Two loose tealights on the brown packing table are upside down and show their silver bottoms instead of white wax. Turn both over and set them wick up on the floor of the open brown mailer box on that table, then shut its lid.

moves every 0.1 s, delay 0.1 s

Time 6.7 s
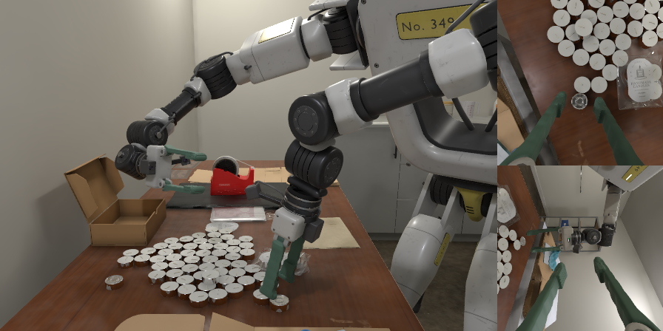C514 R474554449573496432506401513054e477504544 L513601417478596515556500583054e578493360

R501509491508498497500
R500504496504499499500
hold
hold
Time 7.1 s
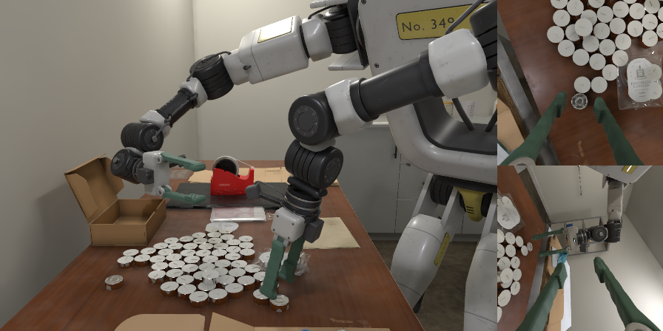C514 R475558446575499434502400503054e475504537 L513601417478596515557500582054e578493360

L500502500
R500500500 L500505500
L500510500e499503504
L500513500
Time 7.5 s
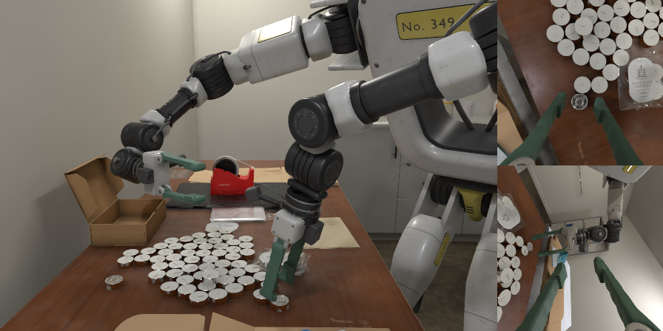C514 R475558446575500434502400503054e475504537 L513602417478596515557500582054e578493360

L500514500
L501514500
L500509500
L499505500
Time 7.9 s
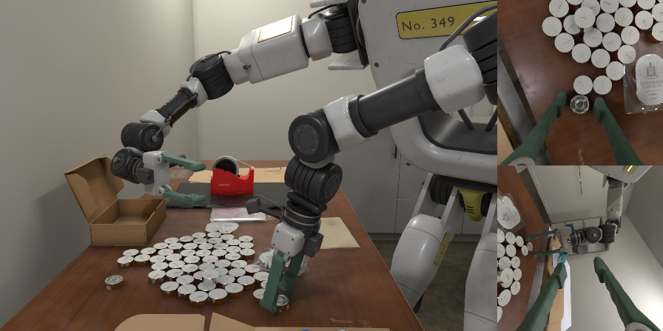C514 R475558446575500434502400503054e475504537 L513608417478597515557500582054e578496362

hold
L500501500
L500500500500500500477
hold
L500500500
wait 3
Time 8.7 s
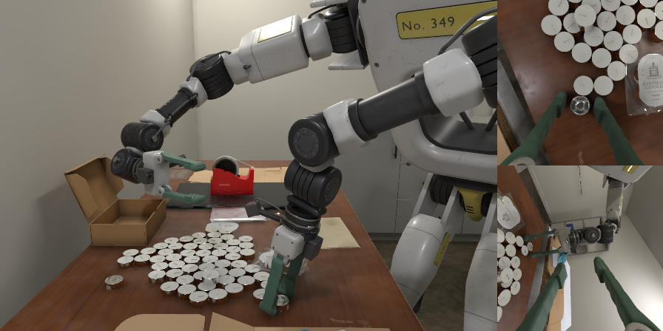C514 R475558446575500434502400503054e475504537 L513609417478596515557500582054e578497363

hold
hold
hold
hold
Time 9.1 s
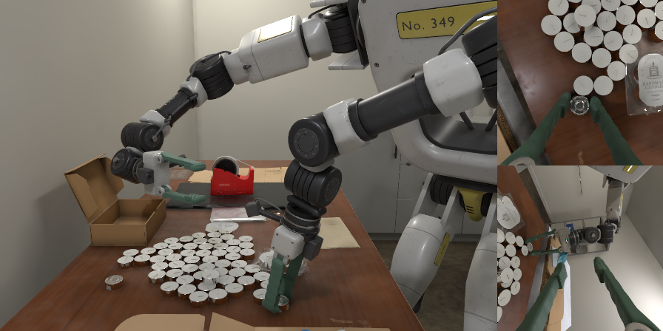C514 R475558446575500434502400503054e475504537 L513609417478596515557500582036e578497363

L500499500
L500495500
L500489500
L500482500502500502500
L499476500503500504500
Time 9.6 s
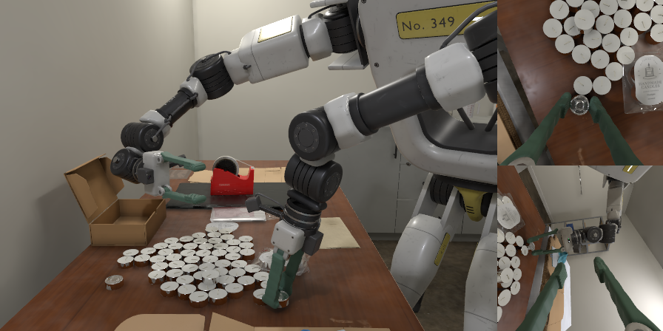C514 R475558446575500434502400503054e475504537 L513606417478596515557500582036e578496362

L497476501506501507500
L496479502509501510500
L496482502511502513500
L495482502511502515500
